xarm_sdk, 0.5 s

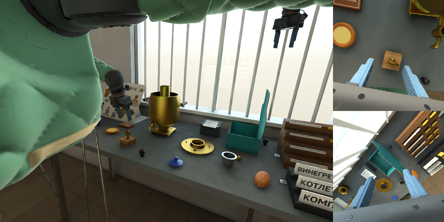R 882 -593 530, 0 1 -100, -57 -82 0, 60. L 517 92 149, 25 -3 -97, -12 -99 0, 60. Base. Camera -143 -465 437, 87 41 -28, 44 -90 3
right.set_servo_cartesian([882.4, -592.5, 530.0, -179.7, 0.4, -34.8])
right.set_gripper_position(464)
left.set_servo_cartesian([517.2, 91.6, 148.9, -179.9, -14.4, -7.1])
left.set_gripper_position(467)
base.move(0.0, 0.0, 0.0)

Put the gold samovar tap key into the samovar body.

right.set_servo_cartesian([881.8, -591.9, 530.9, -179.8, 0.0, -34.8])
left.set_servo_cartesian([510.1, 70.8, 105.9, -179.8, -14.8, -7.1])
